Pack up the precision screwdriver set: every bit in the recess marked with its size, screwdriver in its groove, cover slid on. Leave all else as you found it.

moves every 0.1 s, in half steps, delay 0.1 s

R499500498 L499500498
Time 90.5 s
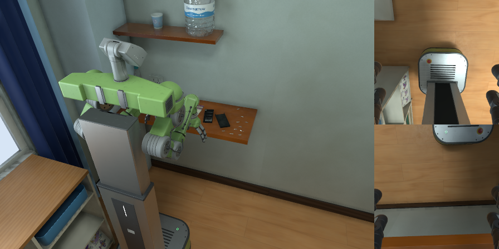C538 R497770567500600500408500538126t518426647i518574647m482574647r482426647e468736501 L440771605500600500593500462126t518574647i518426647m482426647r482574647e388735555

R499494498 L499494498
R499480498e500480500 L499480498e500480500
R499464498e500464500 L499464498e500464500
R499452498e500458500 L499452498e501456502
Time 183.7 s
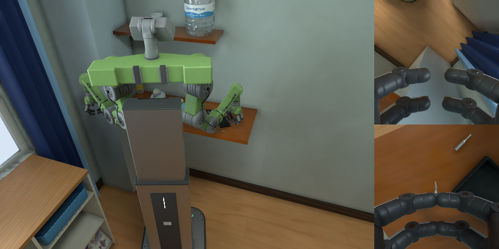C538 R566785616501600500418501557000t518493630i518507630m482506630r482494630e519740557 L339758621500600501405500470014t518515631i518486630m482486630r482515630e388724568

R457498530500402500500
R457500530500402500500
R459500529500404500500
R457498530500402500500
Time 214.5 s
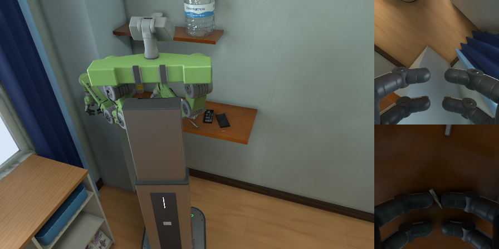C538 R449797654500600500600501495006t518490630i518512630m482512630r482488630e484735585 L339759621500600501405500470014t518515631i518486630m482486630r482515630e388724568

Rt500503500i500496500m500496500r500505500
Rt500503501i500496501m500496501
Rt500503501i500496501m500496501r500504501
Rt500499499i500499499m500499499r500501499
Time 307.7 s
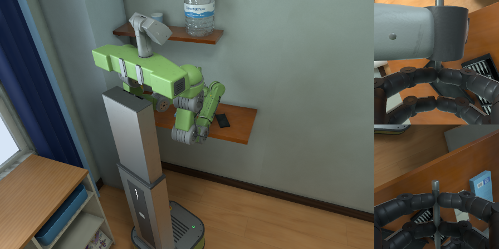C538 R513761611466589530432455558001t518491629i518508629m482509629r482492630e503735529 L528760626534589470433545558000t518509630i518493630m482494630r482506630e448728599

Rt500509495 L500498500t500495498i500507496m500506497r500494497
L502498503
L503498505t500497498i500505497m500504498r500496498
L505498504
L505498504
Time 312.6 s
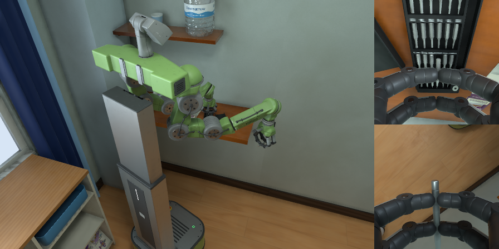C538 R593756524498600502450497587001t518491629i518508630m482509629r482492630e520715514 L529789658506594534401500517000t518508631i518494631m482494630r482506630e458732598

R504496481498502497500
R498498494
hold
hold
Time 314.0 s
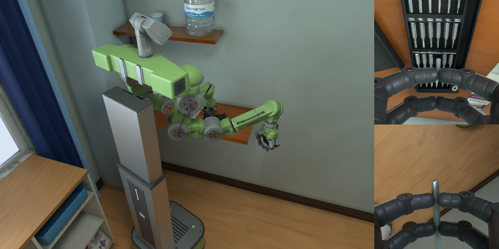C538 R595755519500600500451500587001t518491629i518508630m482509629r482492630e521715513 L528790658506594534401500517000t518508631i518494631m482494630r482506630e458733598

L498504501
L498500497500500500500
Li500503499m500502499r500497499
Lt500499500i500501500m500501500r500499500
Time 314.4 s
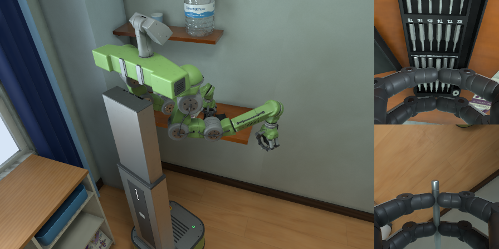C538 R595755519500600500451500587001t518491629i518508630m482509629r482492630e521715513 L528792658506594534401500516000t518508631i518494631m482494630r482506630e458733598

Lt500501500i500499500m500499500r500501500
L497500499t500502500m500499500
Lt500503500i500498500m500498500r500502500
Lt500504500i500494500m500496500r500505500
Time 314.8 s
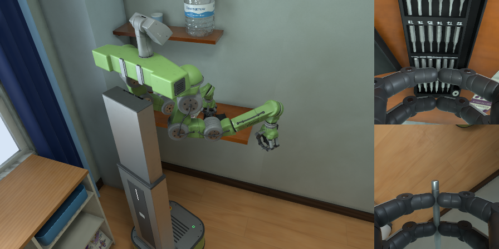C538 R595755519500600500451500587001t518491629i518508630m482509629r482492630e521715513 L528792658505594534401500516000t518509631i518493631m482492631r482507631e458733598

Lt500502500i500495500
hold
hold
hold
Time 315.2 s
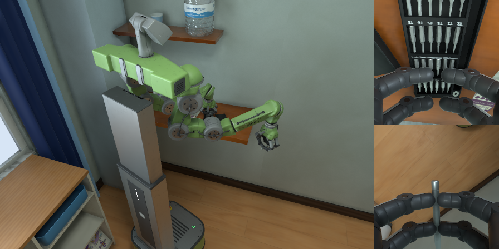C538 R595755519500600500451500587001t518491629i518508630m482509629r482492630e521715513 L528792658505594534401500516008t518512631i518488631m482489631r482512631e458733598

R494502513 L492478498498504501500
R491504530500498500500 L480458499495508503500
R483508547500492500500 L446448501493516507500
R476512563500488500500 L413446501488526510500
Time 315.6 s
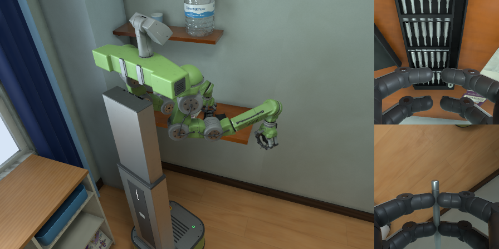C538 R594756524500600500450500587001t518491629i518508630m482509629r482492630e520716514 L525786658505595532402499521008t518512631i518488631m482488631r482512631e457732598

R472512571500488500500 L394454502486530511500
R471512569502488499500 L387460502486530511500
R470512567502486499500 L386464500486530511500
R467514567500486500500 L388464501485530510500
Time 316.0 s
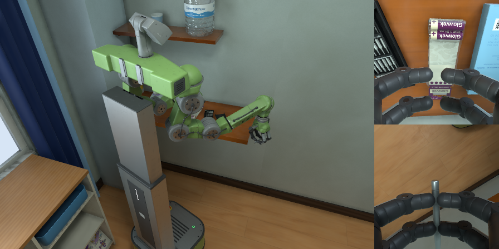C538 R588759539500600500442500581001t518491629i518508630m482509629r482492630e518719518 L502776658505598521410495543008t518512631i518488631m482488631r482512631e444733596

R463514564501488502500 L390466502485530510500
R460512564503488501500 L393466500485530510500
R456512561502486499500 L402470499487528509500
R455512560500486500500 L412474500488524508500
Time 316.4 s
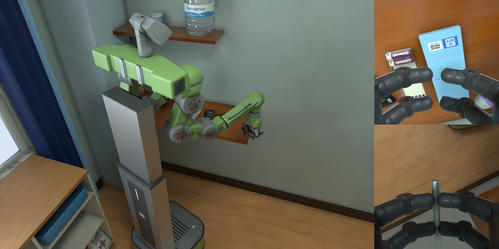C538 R580763554500600500434500575001t518491629i518508630m482509629r482492630e514721521 L479768658503599510422496563008t518512631i518488631m482488631r482512631e433729593

R451514558501488502500i500482487m500483489 L424476504489520505500
R449514554503488501500 L433478507489518505500
R447512554503486501500 L444482503492516505500
R445514552501486502500 L453486497495514503500
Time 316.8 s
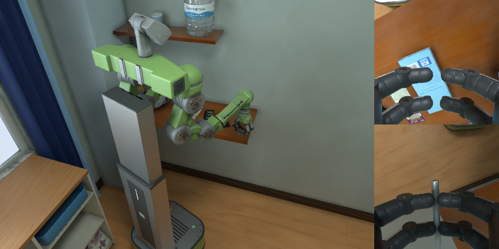C538 R570766567500600500427500568001t518491629i518508630m482509629r482492630e510724523 L463763659501600502433499574008t518512631i518488631m482488631r482512631e428723592

R448514552500486500500 L468490495497508502500
R451514560500486500500e494506516 L481494493
R450516573503486501500e499502524
R447520584503484501500
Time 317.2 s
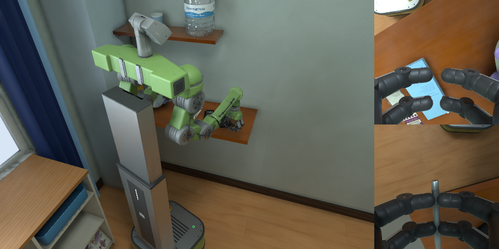C538 R558769580500600499420501560001t518491629i518508630m482509629r482492630e507726525 L457762658500600500437500577008t518512631i518488631m482488631r482512631e426720591

R444520593503480501500
R440522598501480502500
R438522599502480499500
R436520601503478501500
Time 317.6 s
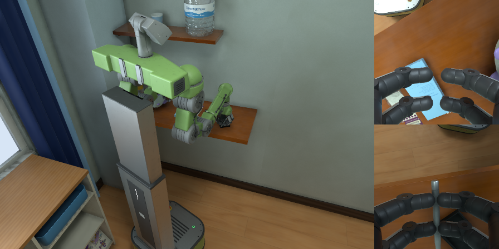C538 R546775601500600499412501547001t518491629i518508630m482509629r482492630e508728534 L458762658500600500436500577008t518512631i518488631m482488631r482512631e426720591

R436520601503478501500
R437522602503480501500
R439522601503480501500
R441522600504480500500
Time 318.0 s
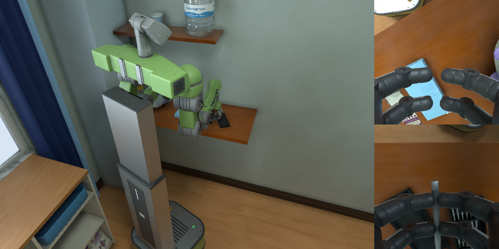C538 R532780624500600498405501533001t518491629i518508630m482509629r482492630e508727550 L457762658500600500436500577008t518512631i518488631m482488631r482512631e426720590

R440528596504480500500
R447534584503480501500
R468534554504486502500
R488530522506494501500
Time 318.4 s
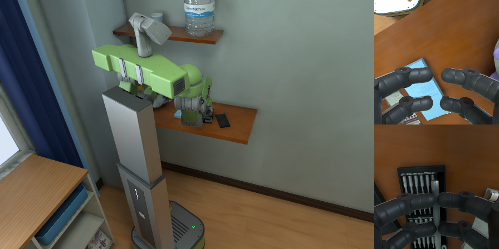C538 R520787644500600498402501518001t518491629i518508630m482509629r482492630e505722567 L457762658500600500436500577008t518512631i518488631m482488631r482512631e426720590

R498518501
hold
hold
hold
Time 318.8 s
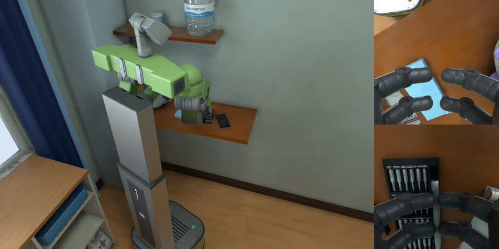C538 R519790645500600500401500517001t518491629i518508630m482509629r482492630e505722569 L457762658500600500436500577008t518512631i518488631m482488631r482512631e426720590

hold
hold
R503500498
L502498496
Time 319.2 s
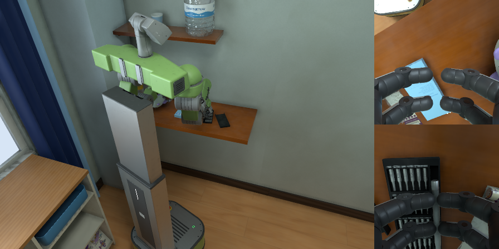C538 R519791646500600500401500517001t518491629i518508630m482509629r482492630e505722569 L457762658500600500436500577008t518512631i518488631m482488631r482512631e426720590

R502498496
hold
hold
hold
R499506498500498500500
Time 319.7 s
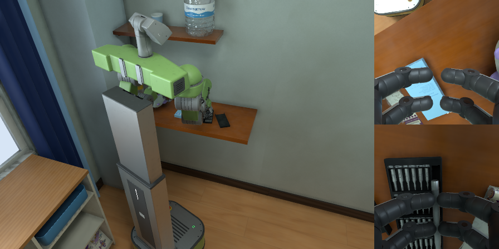C538 R519791645500600500401500517001t518491629i518508630m482509629r482492630e505722569 L458762658500600500436500577008t518512631i518488631m482488631r482512631e426720590

R499512498
R500512496
R500508496500500500500t500506497i500486490m500487492r500515489
Rt500502499i500495497m500495498r500506497
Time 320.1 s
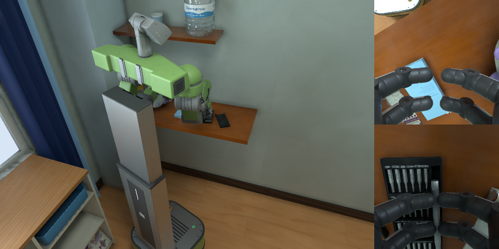C538 R519793646500600500401500516001t518491629i518508630m482509629r482492630e505722570 L458762658500600500436500577008t518512631i518488631m482488631r482512631e426720590

Rt500499500i500501500m500500501r500500501
Rt500499500m500501500r500499500
Rt500498499i500502499m500502499r500498499
Rt500497500i500503500m500503499r500498499
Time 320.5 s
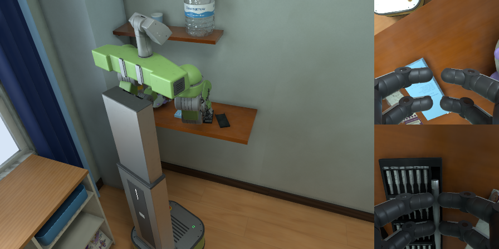C538 R519793645500600500401500516003t518490630i518509630m482510631r482491631e505722570 L458762658500600500436500577008t518512631i518488631m482488631r482512631e426720590

Rt500496500i500505500m500505500r500495500
Rt500496501i500505501m500504501
Rm500503501r500496501
hold
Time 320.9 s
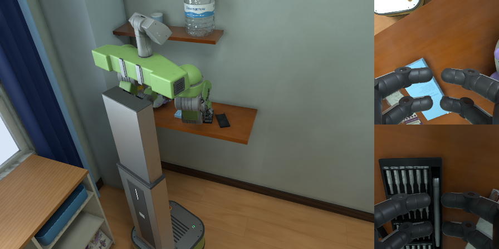C538 R519793646500600500401500516012t518486630i518514630m482514630r482487630e505722570 L458762658500600500436500577008t518512631i518488631m482488631r482512631e426720590

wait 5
R500500496
hold
R500498496
hold
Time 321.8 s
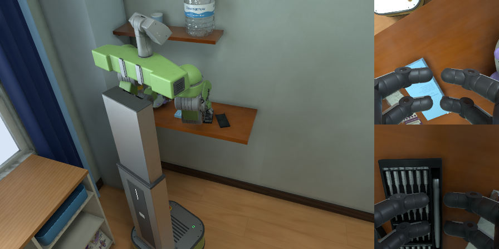C538 R519794645500600500401500516015t518484630i518515630m482515630r482485631e505722570 L458762658500600500436500577008t518512631i518488631m482488631r482512631e426720590

hold
R501476494500502500500
R507454486500506500500
R527446454500512500500 L500498496
R548448419498518501500
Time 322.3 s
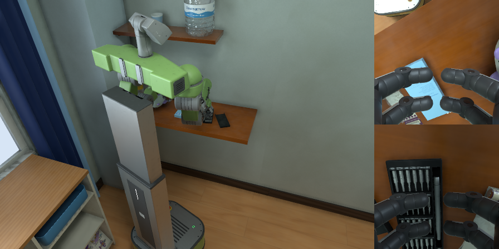C538 R520789644500600500402500518015t518484630i518515630m482515630r482485631e505722568 L458762658500600500436500577008t518512631i518488631m482488631r482512631e426720590

R559458400498520501500
R562468393498522501500e512512423
R563474391497522499500
R564476392497522499500
